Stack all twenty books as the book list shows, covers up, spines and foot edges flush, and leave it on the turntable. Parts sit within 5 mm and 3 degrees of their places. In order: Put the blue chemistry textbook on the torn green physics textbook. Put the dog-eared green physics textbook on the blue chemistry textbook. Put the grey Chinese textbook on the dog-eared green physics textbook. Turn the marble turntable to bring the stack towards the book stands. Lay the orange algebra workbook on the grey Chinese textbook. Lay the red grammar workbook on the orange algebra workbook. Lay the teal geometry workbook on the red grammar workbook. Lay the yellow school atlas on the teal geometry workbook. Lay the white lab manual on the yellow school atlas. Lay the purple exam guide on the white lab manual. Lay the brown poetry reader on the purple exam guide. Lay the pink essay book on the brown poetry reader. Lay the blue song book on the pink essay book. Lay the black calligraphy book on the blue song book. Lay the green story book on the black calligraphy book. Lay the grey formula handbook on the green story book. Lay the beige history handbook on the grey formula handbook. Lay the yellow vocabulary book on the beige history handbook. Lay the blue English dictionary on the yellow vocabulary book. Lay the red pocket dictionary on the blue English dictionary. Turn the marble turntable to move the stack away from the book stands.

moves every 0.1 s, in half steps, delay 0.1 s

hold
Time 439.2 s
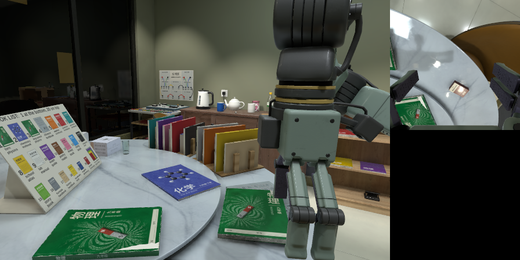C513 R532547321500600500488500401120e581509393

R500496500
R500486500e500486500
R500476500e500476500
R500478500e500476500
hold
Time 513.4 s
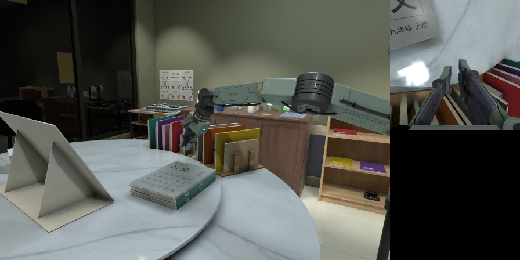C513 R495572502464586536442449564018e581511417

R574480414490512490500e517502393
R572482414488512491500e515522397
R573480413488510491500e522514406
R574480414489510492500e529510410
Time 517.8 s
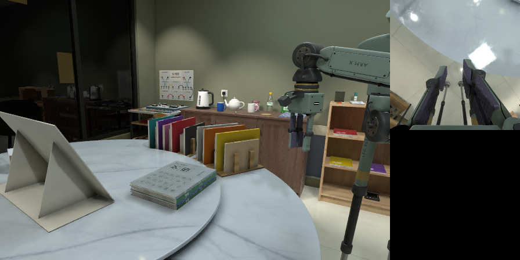C513 R578548428500600500467500595029e640509367

B500459507
B500458507
B499456507
B499456507
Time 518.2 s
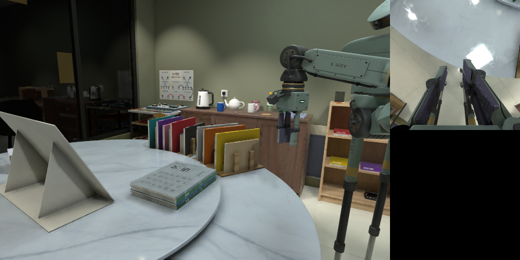C513 R574549442500600500466500594029e638509382

B499454508
B500454508
B500453509
B500452509
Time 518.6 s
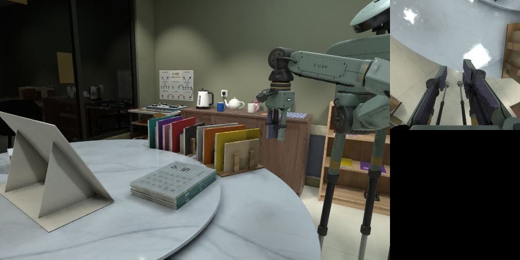C513 R569549457500600500463500593029e634509399

B499451508
B499451508
B499450508
B499451509
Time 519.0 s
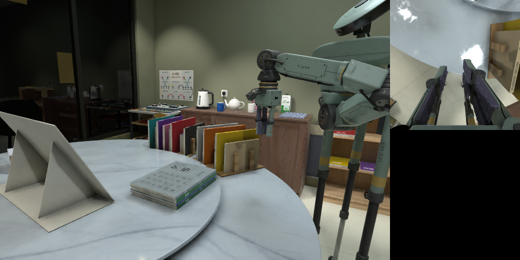C513 R565549471500600500461500592029e631509412

B499453508
B500453508
B500453508
B500452508
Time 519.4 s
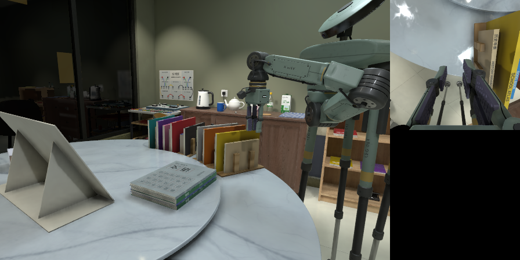C513 R559548487500600500459500591029e627509429

B499454508
B499455508
B499456508
B500458507
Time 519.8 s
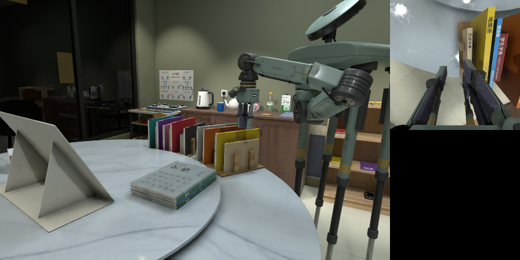C513 R553549501500600500457500590029e623509445

B500459507
B499461507
B499463506
B499464506
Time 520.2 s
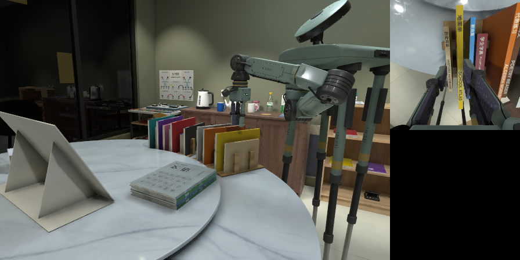C513 R548549514500600500455500590029e618509460

B500467506
B500469506
B500470505
B499472504
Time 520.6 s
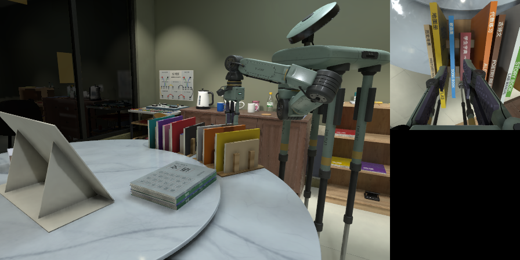C513 R544549524500600500454500589029e615509471

B499475504
B500478504
B500480504
B500482503
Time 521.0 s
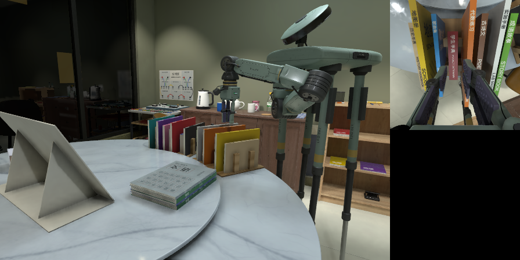C513 R540548532500600500453500588029e612509480

B499485502
B500488502
B500491502
B500494501
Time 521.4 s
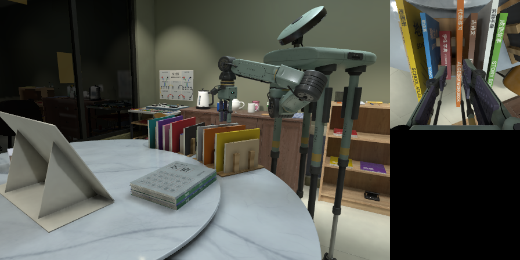C513 R538548537500600500452500588029e610509486

B500497500
hold
hold
hold
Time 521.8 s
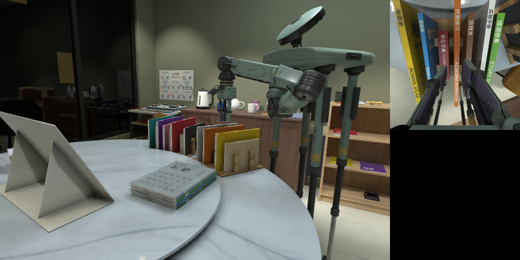C513 R538549537500600500452500588029e609509487

hold
R501518506
R503536510
R502544508
R502540504
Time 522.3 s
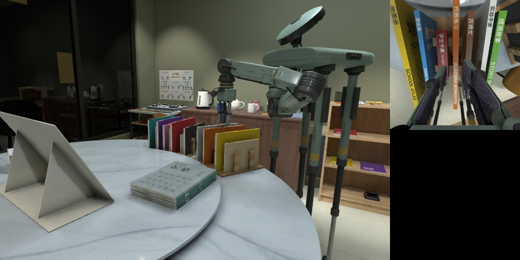C513 R538552538500600500452500588029e609510487

R501534502
R503526501
R500516500
hold
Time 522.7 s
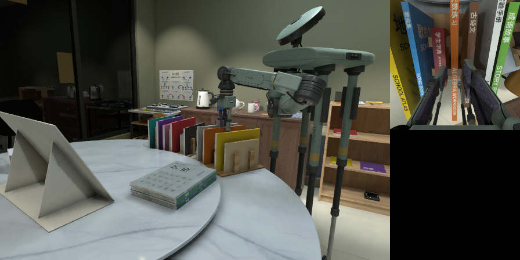C513 R538559539500600500452500588029e609513486

hold
R500498500498500501471
hold
R500500500
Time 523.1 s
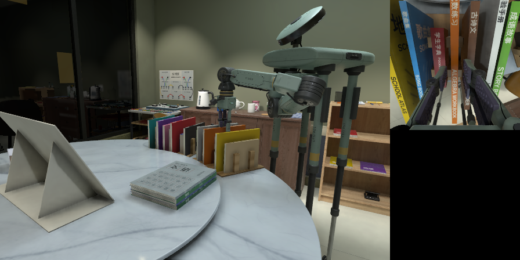C513 R538560539500600500452500588028e609514486

hold
hold
hold
hold
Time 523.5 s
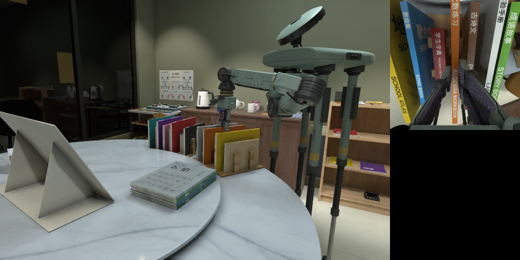C513 R538560539500600500452500588011e609513486

hold
R500494500
R500464500
R500428500
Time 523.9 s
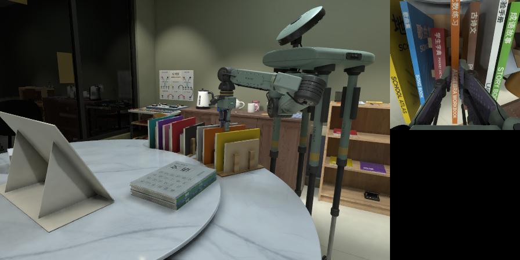C513 R538559539500600500452500588011e609512486

R500398500
R500388496501500502500
R497398474508498507500
R495412448515494515500e533512494
